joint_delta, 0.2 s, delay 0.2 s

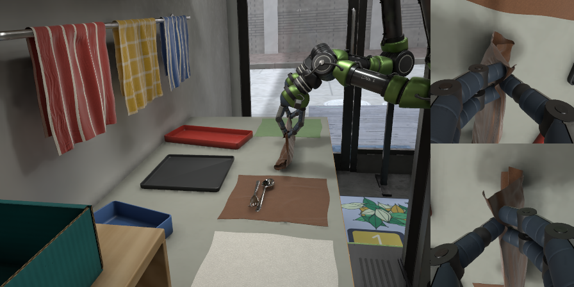R joints -36 -21 127 -31 -65 -139, 389 -68 136, 20 0 -98, -98 3 -20, 0, tips 0 -6 146, 12 5 147, -12 6 148. L joints -26 -25 130 -26 -60 -147, 390 147 132, 20 0 -98, 98 7 20, 0, tips 0 6 147, 12 -5 148, -12 -6 147. Torso joints 681. Base. Camera 323 1333 515, 24 -91 -33, -97 -23 -6

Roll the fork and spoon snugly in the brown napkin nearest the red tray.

R519518463489542500501t500516492i500487494m500486493 L523522463501542493501t500483491i500514493m500512495 B500500500
